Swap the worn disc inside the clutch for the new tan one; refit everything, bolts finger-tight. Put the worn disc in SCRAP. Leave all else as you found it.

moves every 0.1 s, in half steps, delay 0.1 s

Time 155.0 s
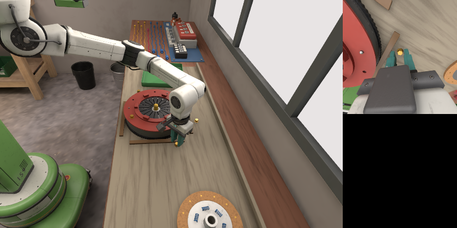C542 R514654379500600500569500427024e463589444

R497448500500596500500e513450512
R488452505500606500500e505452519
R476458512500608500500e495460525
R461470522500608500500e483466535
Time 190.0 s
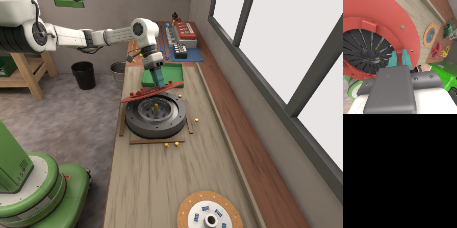C542 R493610420538577448545436438015e400595475

R474448535475498482500e439536483
R473450536476498484500e445534481
R471452537476500484500e452532480
R471454540476500484500e458532478
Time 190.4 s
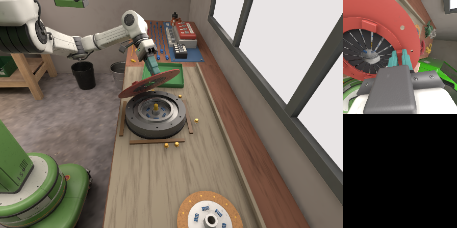C542 R487601427547560435535420451015e388604470

R468458543476500484500e461532475
R468462545479500484500e465530474
R466468547479500484500e467530473
R465470548477498485500e472528474
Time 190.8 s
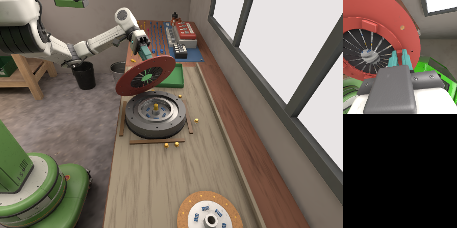C542 R481595436553544427526410464015e381611464

R465474548476498484500e476528471
R465474548477500482500e480526473
R470468539481500487500e488514486
R484454521e496492508
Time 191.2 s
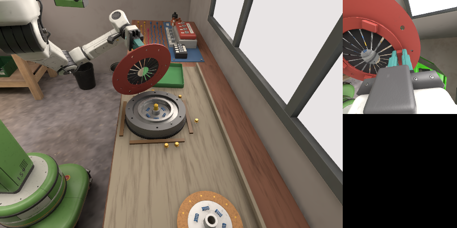C542 R474589446557525422515403480015e377616459

R495444507e502476521
R500444500500502497500e505472525
R500456497
R499476498
